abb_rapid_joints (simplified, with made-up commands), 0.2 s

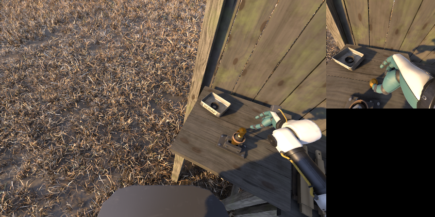R joints -11 51 104 31 -45 68, 461 -450 143, 31 37 -88, 77 -64 0, 38, tips 15 10 124, 15 83 126, 7 44 74, -10 40 66, -21 39 60. Torso joints 440. Base. Camera 67 -6 737, 63 1 -78, 1 -100 0
MoveAbsJ [-10.9,50.6,103.7,31.3,-45.1,67.8], v10, fine, tool0;
g_MoveTo 37.8;
Set_thumb [14.8,10.4,124.2];
Set_index [14.7,82.8,125.7];
Set_middle [6.6,43.7,74.3];
Set_ring [-9.9,40.2,65.9];
Set_little [-20.9,39.0,59.8];
Set_torso [440.3];
Set_base [0.0,0.0,0.0];

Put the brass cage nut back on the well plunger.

MoveAbsJ [-4.8,48.1,97.9,40.9,-46.9,47.1], v200, fine, tool0;
Set_thumb [14.9,10.3,124.2];
Set_index [14.8,83.5,125.5];
Set_middle [6.6,43.7,73.6];
Set_ring [-9.9,40.2,65.3];
Set_little [-20.6,39.1,59.9];
Set_base [0.0,-0.1,0.0];
